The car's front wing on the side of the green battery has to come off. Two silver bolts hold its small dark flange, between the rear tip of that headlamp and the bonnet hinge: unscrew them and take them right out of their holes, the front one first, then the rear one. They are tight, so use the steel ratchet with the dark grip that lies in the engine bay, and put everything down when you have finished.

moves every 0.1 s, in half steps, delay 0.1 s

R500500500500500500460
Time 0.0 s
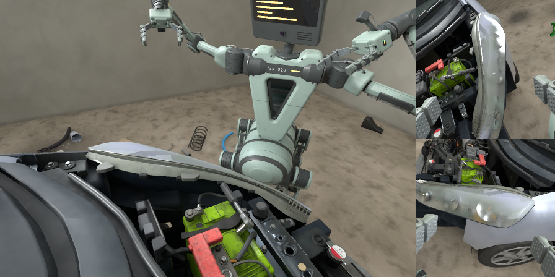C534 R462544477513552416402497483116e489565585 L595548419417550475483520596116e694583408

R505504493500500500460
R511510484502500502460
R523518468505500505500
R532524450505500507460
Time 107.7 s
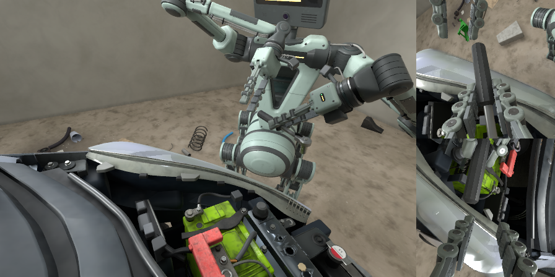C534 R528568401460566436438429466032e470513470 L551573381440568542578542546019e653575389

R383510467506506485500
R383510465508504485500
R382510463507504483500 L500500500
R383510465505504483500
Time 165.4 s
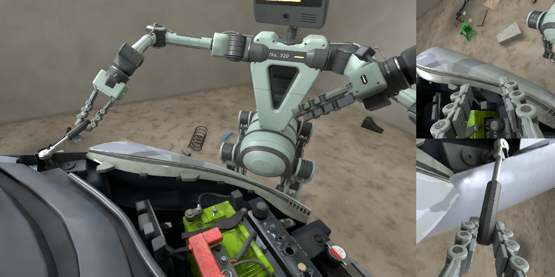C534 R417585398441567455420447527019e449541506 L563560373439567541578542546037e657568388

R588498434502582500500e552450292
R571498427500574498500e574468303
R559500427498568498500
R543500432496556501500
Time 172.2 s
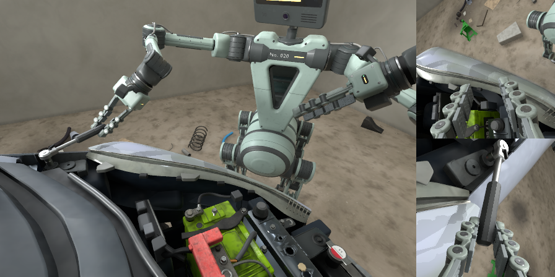C534 R419584397440568458420448530019e449545507 L563560373439567541578542546037e657568388

R425504523500438502500
R451500510501460504500
R481498505
hold
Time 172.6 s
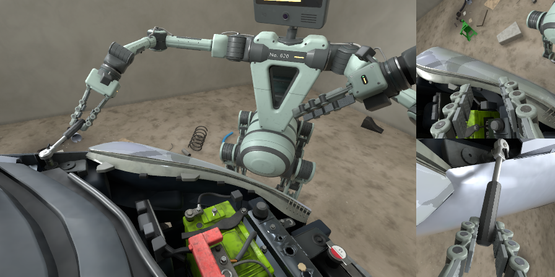C534 R408585400456567440415447504019e449549521 L563560373439567542578542546037e657568388

hold
R505500503500504498500
R526502498500518498500
R551500489500536498500
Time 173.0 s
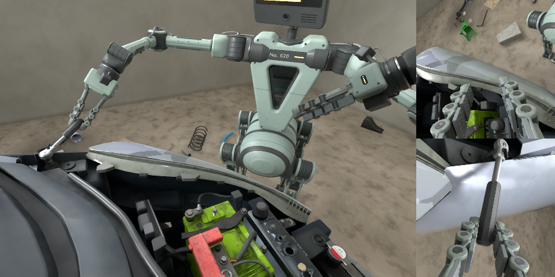C534 R409585400454567442415447506019e449549519 L563560373439567541578542546037e657568388

R577500475499556496500e499470411
R592500458499572496500e510454354
R593498440502580498500
R581498430500578498500
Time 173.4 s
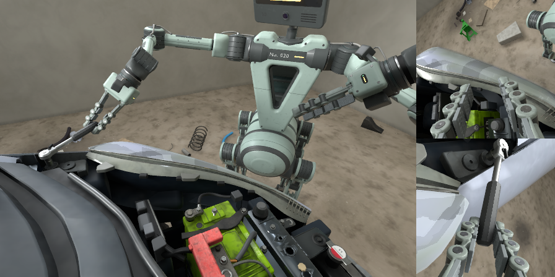C534 R425585394432567469428448545019e452541490 L563560373439568541578542546037e657568388

R563498429498568500500
R547500431498558500500
R536500435498550500500
R527500443498540500500
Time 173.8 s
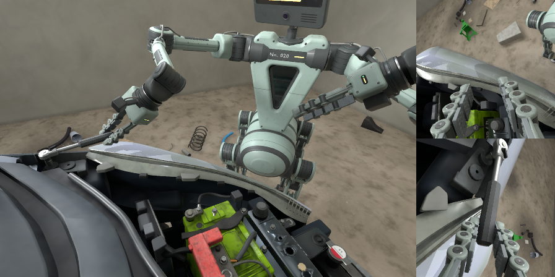C534 R438584379427567509461447576019e471540453 L563560373439568541578542546037e657568388

R518500450496532501500
R508500476
R498498511498484500500
R488496537498466500500
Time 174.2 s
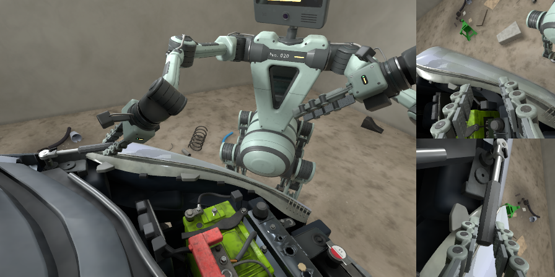C534 R441585373428567521475448581019e479542445 L563560373439567542578542546037e657568388

R476496551500454498500
R468498560502444500500
R458500566500438500500e413484646
R439504569502430498500e424496673
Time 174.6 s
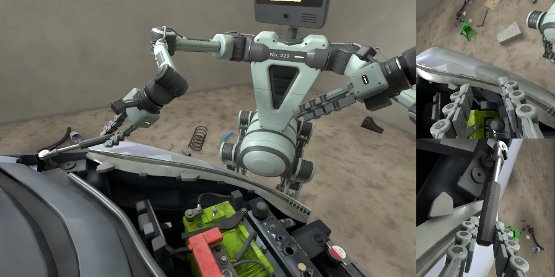C534 R436584384425566495449448569019e458538474 L563560373439567542578542546037e657568388

R422504570504422497500e439520691
R410506558504420499500
R408506544502422500500
R421504525500434502500
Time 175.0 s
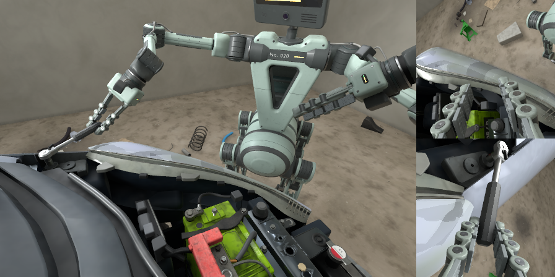C534 R418584398442567454419449528019e449546514 L563560373439567541578542546037e657568388

R443502512501452504500
R490500502503490504500
R539500493502528502500e499482468
R573502478502554500500e499464421
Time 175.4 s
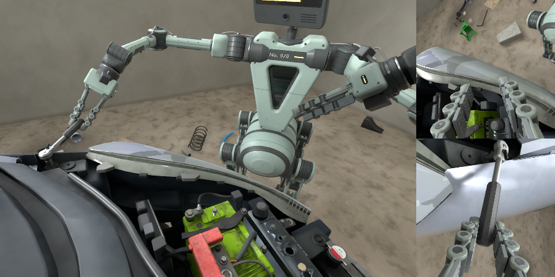C534 R410585400452567443415448511019e449547518 L563560373439567541578542546037e657568388

R589500465502570498500e508452365
R590500446502578498500e528448317
R586500433502580500500
R569498428500572498500
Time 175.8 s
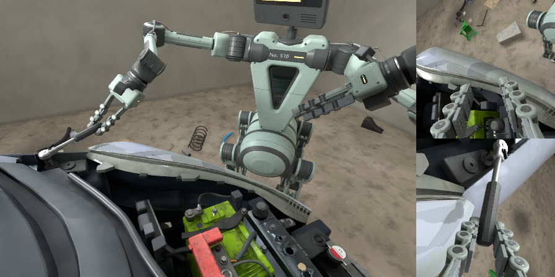C534 R429584391429567478434448554019e455536481 L563560373439568541578542546037e657568388

R549500431498560498500
R538500435498552500500
R529500442498542500500
R518500450496534501500
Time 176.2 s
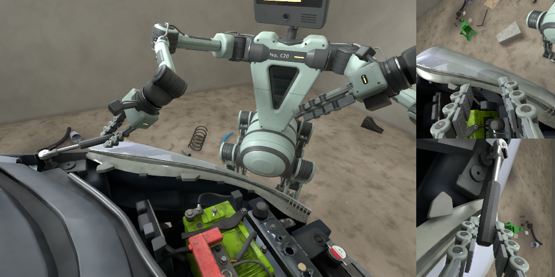C534 R440584376427567515467447578019e476538449 L563560373439568541578542546037e657568388

R509500470496518501500
R501498504498490500500
R491496532498468500500
R478496550498454498500
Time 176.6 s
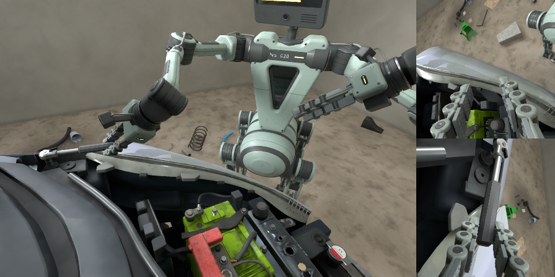C534 R440585375427566516470448580019e475538449 L563560373439567541578542546037e657568388

R468498560500444498500
R458500566502440498500
R443500568502432498500
R424502569504422497500
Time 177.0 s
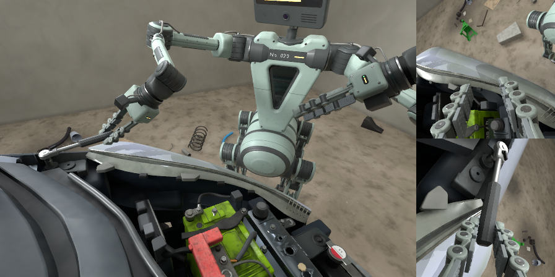C534 R433584387426566486442449563019e454537483 L563560373439567542578542546037e657568388

R413504559504420499500
R408506546502422500500
R417504528500430502500
R434502515500446502500
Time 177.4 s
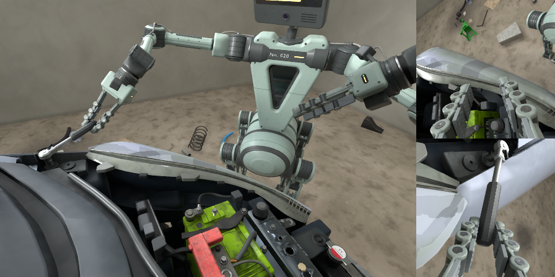C534 R412585399451567445415449514019e449547518 L563560373439567541578542546037e657568388

R474500504503478504500
R524500496503518504500
R564500485502548502500e498472441
R584500472504564499500e503454394
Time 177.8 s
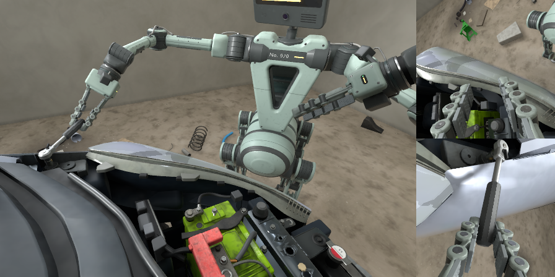C534 R412585399449567446416448516019e449546515 L563560373439567541578542546037e657568388

R588498457504574497500e517448345
R587500441500578498500e541454309
R576500431500576500500e565466307
R559500429500568500500
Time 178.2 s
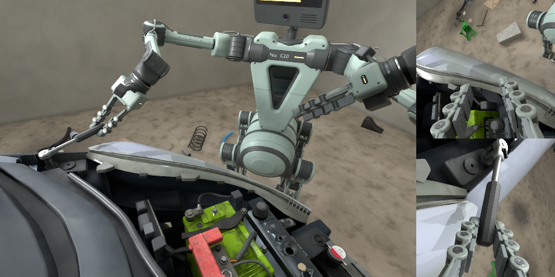C534 R431584389428567484438448559019e458536476 L563560373439568541578542546037e657568388

R545500432498558500500
R532500438496548501500
R523500445496540501500
R512498463498524500500
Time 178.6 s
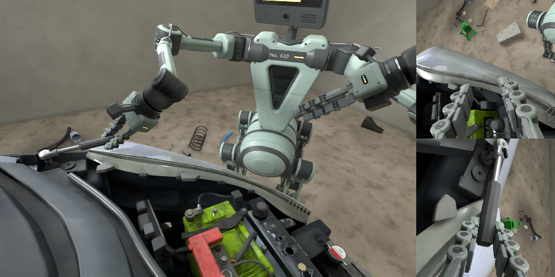C534 R440584375428567518471447580019e479539446 L563560373439568541578542546037e657568388

R500498502498494500500
R490496534498466500500
R475496555498450498500
R464498563500444498500e398490639
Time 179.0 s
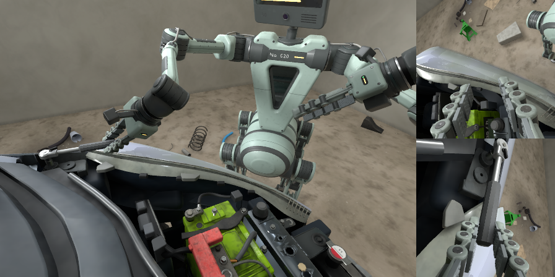C534 R439584377426567511465448578019e468536458 L563560373439567541578542546037e657568388

R454500566502438498500e406506656
R434500568504430497500e420518678
R420502568504422497500e438532699
R410504556502422500500e464542683
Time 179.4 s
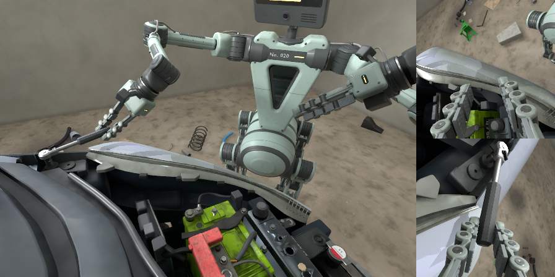C534 R428584392431567473431448550019e450540497 L563560373439567542578542546037e657568388

R409506540502424500500e486544648
R421502523502434502500e499534602
R437502513501448504500e503518554
R480502503501482504500
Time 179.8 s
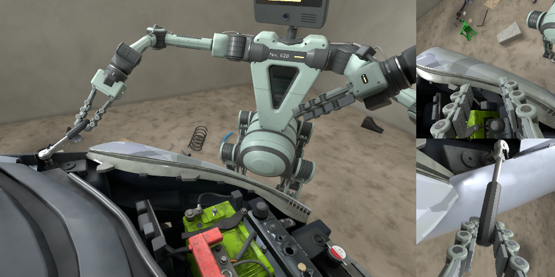C534 R408584400457567439414449504019e449547521 L563560373439567541578542546037e657568388

R530500497502522502500
R564500485504550499500e498472440
R581500472502564500500e503454396
R588500459502570500500
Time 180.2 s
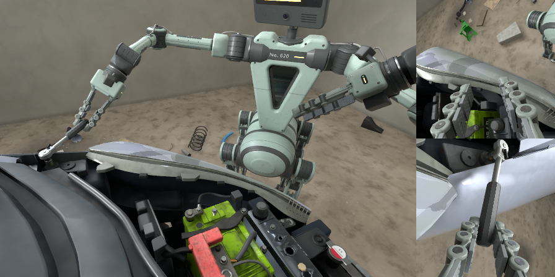C534 R416585398443567452418448525019e449542509 L563560373439567541578542546037e657568388

R586498443502578498500
R578498432500576498500
R561500427498568500500
R549500429498562500500
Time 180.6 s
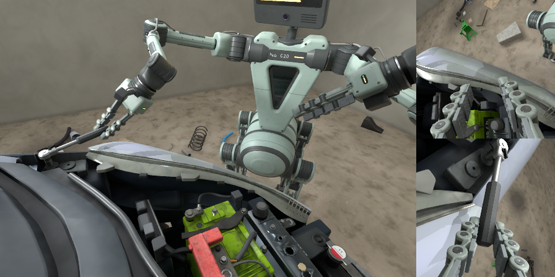C534 R434584386426567493446447566019e462536467 L563560373439568541578542546037e657568388

R536500437498550500500
R523500445496540503500
R511498470496520501500
R498496511498486500500
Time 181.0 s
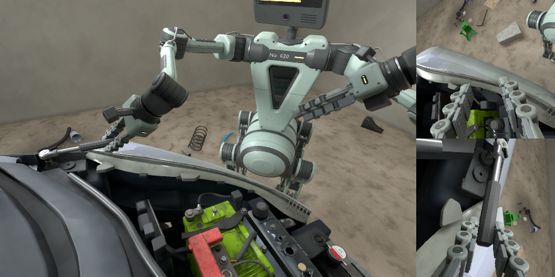C534 R441585373429567522476447581019e481539444 L563561373439567541578542546037e657568388

R483496541498460500500
R469496558498446498500
R458498566500440498500
R444500568502432498500
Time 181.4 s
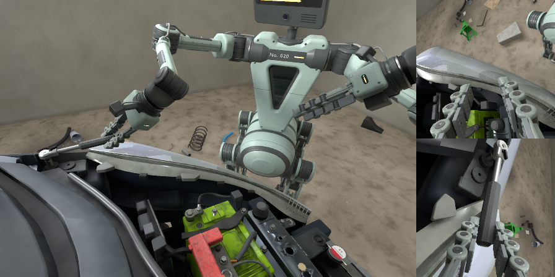C534 R436584382425567498452448571019e460536470 L563560373439567541578542546037e657568388

R426502569504424499500
R415504563502420500500
R411506547502422500500
R414504533502428502500
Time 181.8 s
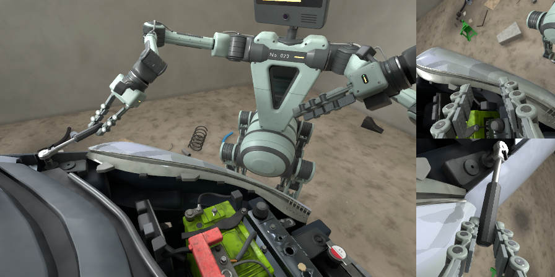C534 R418584398443568453418449527019e449544511 L563560373439567541578542546037e657568388

R428502516500440502500
R444502507501456504500
R470500503501478504500
hold
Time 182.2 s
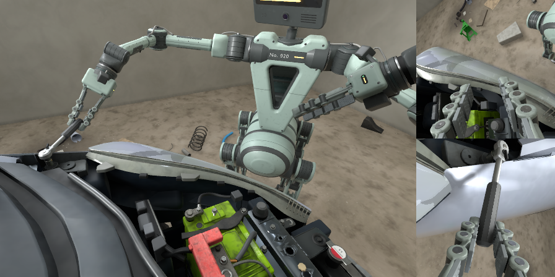C534 R405584400461567437414449499019e449548521 L563560373439567541578542546037e657568388

R500500502500500502500
hold
hold
R526500498500518500500
